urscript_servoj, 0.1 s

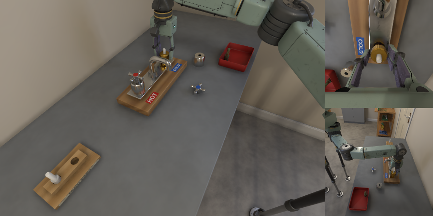R joints 53 97 -84 65 -86 98 -88, 825 -216 841, 0 0 -100, 98 20 0, 46. Torso joints 572. Base. Camera 445 286 1243, 40 -50 -77, -80 -60 -3
servoj([0.9203, 1.6869, -1.4748, 1.1427, -1.5064, 1.7067, -1.5349])
rq_move(157)
set_torso([0.572])
set_base([0.000, 0.000, 0.0000])

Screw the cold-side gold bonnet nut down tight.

servoj([0.9191, 1.6837, -1.4704, 1.1393, -1.5117, 1.7085, -2.0495])
